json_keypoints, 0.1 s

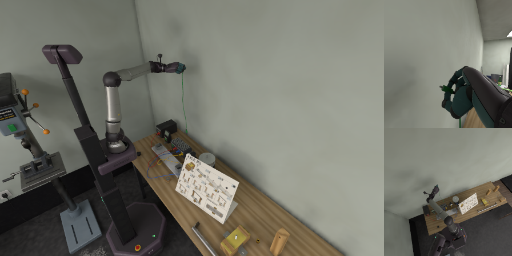R 652 15 751, 79 -26 -55, 14 -80 58, 1, tips 18 35 106, 19 57 107, 6 45 63, -10 43 56, -22 42 51. Base. Camera -173 -1129 1229, 50 65 -57, 78 -62 -3
{"arm": {"points": [556.9, 46.5, 816.9, 650.3, 23.2, 744.5, 653.2, 6.3, 756.8], "thumb": [17.7, 35.2, 105.6], "index": [18.7, 57.1, 107.0], "middle": [6.4, 45.2, 62.6], "ring": [-10.0, 42.7, 56.1], "little": [-21.8, 41.6, 51.1]}, "base": [0.0, 0.0, 0.000]}

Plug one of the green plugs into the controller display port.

{"arm": {"points": [554.7, 49.3, 817.3, 648.3, 26.1, 745.1, 651.0, 10.0, 756.6], "thumb": [20.2, 54.3, 95.5], "index": [23.5, 36.3, 90.3], "middle": [6.5, 45.2, 62.5], "ring": [-10.1, 42.9, 55.8], "little": [-21.3, 41.2, 51.8]}, "base": [0.0, 0.1, 0.000]}
